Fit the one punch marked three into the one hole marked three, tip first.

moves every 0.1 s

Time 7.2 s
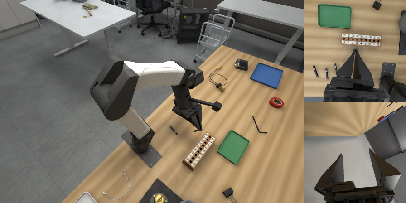C550 R632632254566534566443465575075 L549635327534585460423501436005

L510500484484497487500
L510500486484497487500
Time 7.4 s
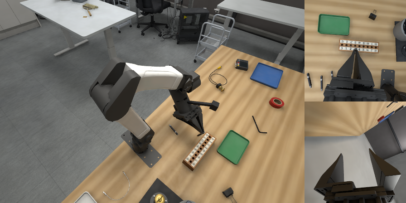C550 R632632254566534566444465575075 L550635324540579454424500434005

L509500488484497487500
L506500491486497489500
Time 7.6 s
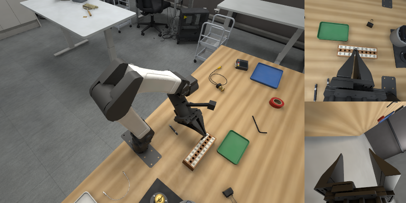C550 R632632254566534566443465575075 L552635321550567445426500433005

L503501494489498492500
hold
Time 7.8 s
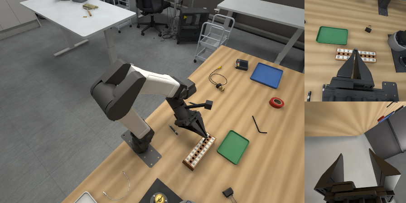C550 R632632254566534566444465575075 L553635320554560441427499432005

L500500500497499499500
L500499500
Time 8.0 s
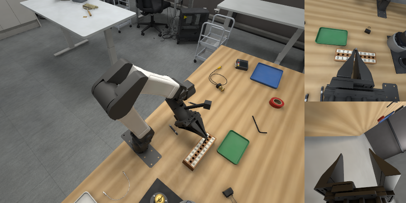C550 R632632254566534566443465575075 L553635320555558440427499432005

hold
L500500500
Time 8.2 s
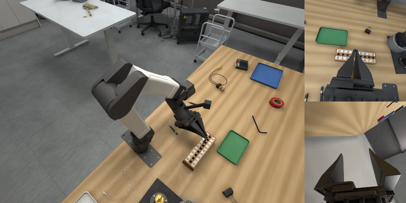C550 R632632254566534566444465575075 L553635320555558440427498431005

L501502502
L502505502498500499500
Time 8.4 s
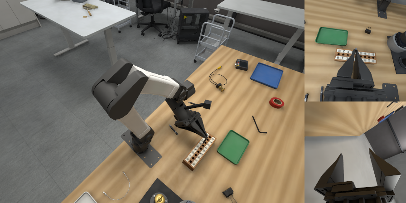C550 R632632254566534566444465575075 L553635320555558440427498431005

L502507501497500499500
L501508501497500500500
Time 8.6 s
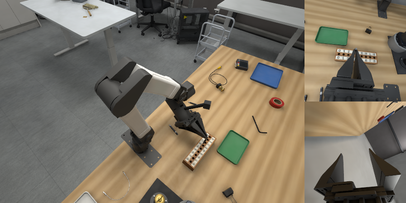C550 R632632254566534566443465575075 L554637320555557439427497431005

L501505500498500500500
hold
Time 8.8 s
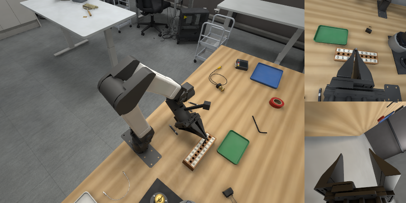C550 R632632254566534566444465575075 L554638320555557438427496431005

hold
hold
L500500499499500499500
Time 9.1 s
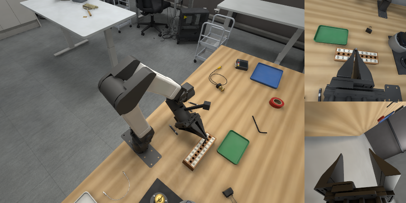C550 R632632254566534566444465575075 L554638320555556439427496431005

L500502498498500499500
L500505499
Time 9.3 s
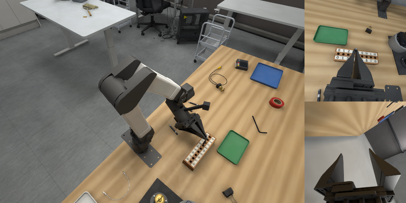C550 R632632254566534566443465575075 L554639320555556438427496432005

L501508500
L501510500
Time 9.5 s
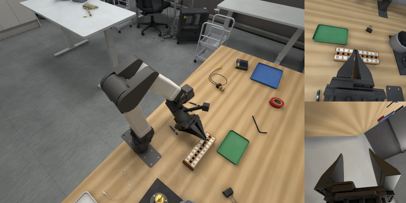C550 R632632254566534566444465575075 L554641320555556438427496431005

L501512500
L500513499
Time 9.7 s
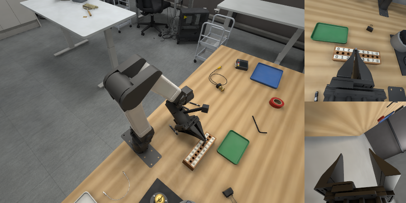C550 R632632254566534566444465575075 L554643320555555438427496431005

L500513500
L500508499
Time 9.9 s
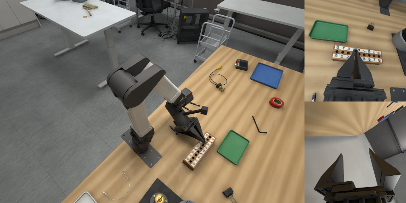C550 R632632254566534566444465575075 L554646320556555438427496431005

hold
hold
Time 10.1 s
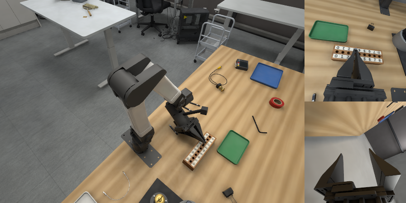C550 R632632254566534566444465575075 L554646320556555438427496431005

L499502499500500500517
hold
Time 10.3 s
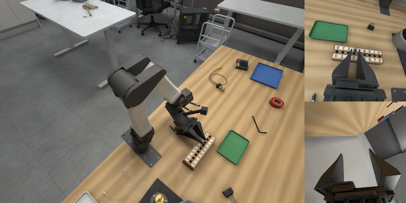C550 R632632254566534566444465575075 L554646320556555438427496431022

L500501500
hold
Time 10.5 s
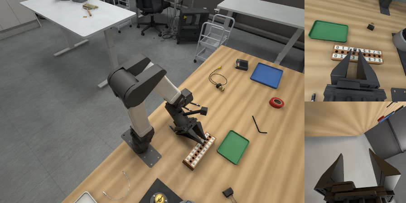C550 R632632254566534566443465575075 L554646320556555438427496432022

L500499501500500500510
L497495504
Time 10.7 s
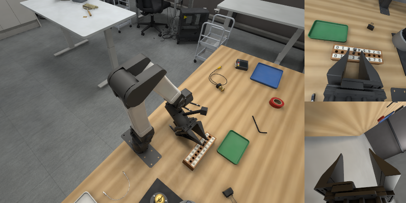C550 R632632254566534566444465575075 L554646320556555438427496431032

L493488508500500500510
L488475515
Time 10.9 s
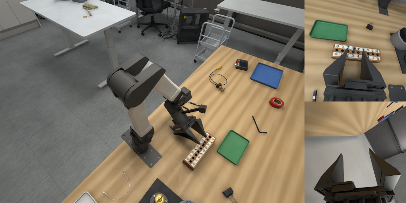C550 R632632254566534566444465575075 L553644321555555438427495431042

L483464520
L483462519
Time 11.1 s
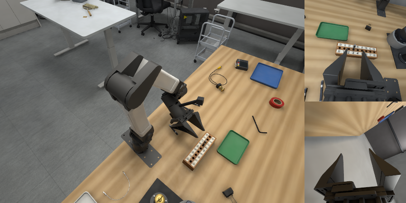C550 R632632254566534566444465575075 L549635326556555438428496431042

L485467515
L490480508
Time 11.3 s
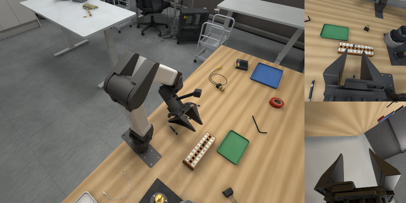C550 R632632254566534566443465575075 L546630329556555438428495431042

hold
L499497501
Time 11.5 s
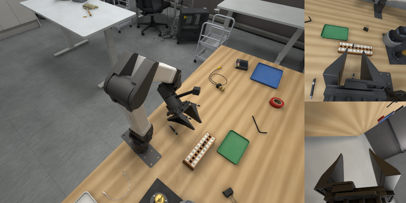C550 R632632254566534566443465575075 L546629329556555437427495431042

hold
hold
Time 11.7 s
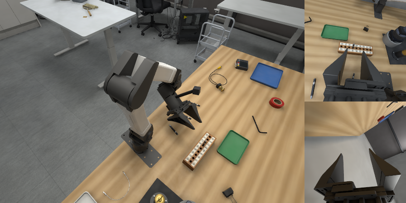C550 R632632254566534566443465575075 L546628329556555437427495431042

hold
hold
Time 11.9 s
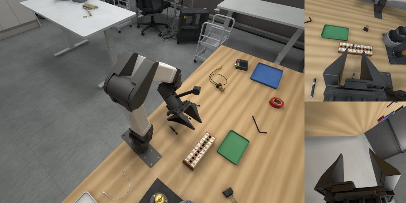C550 R632632254566534566443465575075 L546628329556555437427495431042

hold
hold
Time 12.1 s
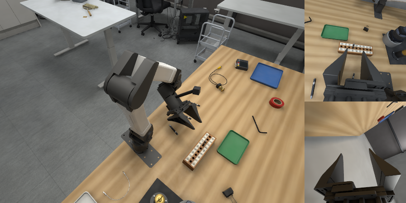C550 R632632254566534566443465575075 L546628329556555437427495431042

hold
hold
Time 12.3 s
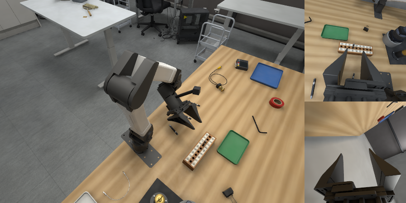C550 R632632254566534566443465575075 L546628329556555437427495431042

done
